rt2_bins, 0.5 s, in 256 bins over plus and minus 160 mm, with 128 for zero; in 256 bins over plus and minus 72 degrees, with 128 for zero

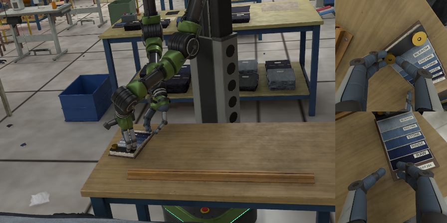R 418 149 889, 63 17 -76, 27 -96 1, 24, tips 0 -21 145, 12 20 147, -12 20 147. L 579 209 906, 1 4 -100, -27 -96 -4, 16, tips 0 16 145, 12 -17 147, -12 -15 146. Base. Camera 1219 1368 1670, -53 -73 -44, -77 63 -12

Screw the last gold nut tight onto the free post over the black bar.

0 128 128 128 128 128 128 201 128 128 128 128 128 128 128 128 128 127 130 128 128 129 25 254 128 128 128 128 128 128 128 128 128 128 128 128
